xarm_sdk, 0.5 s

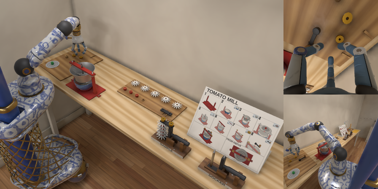R 598 -3 887, -2 -1 -100, 95 -30 -2, 44, tips 0 -30 147, 25 15 146, -26 15 146. Base. Camera -927 -1212 1987, 71 32 -63, 40 -91 0
arm.set_servo_cartesian([598.4, -3.3, 887.1, -178.9, 0.8, 72.4])
arm.set_gripper_position(261)
arm.move_thumb(0.0, -30.3, 146.8)
arm.move_index(25.4, 14.7, 146.4)
arm.move_middle(-25.8, 15.1, 146.3)
base.move(0.0, 0.0, 0.0)

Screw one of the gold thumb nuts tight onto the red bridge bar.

arm.set_servo_cartesian([625.3, 17.7, 858.6, -180.3, 0.2, 72.3])
arm.set_gripper_position(263)
arm.move_thumb(0.0, -30.5, 146.6)
arm.move_index(25.7, 14.8, 146.5)
arm.move_middle(-26.1, 15.2, 146.4)
base.move(0.0, 0.1, 0.0)
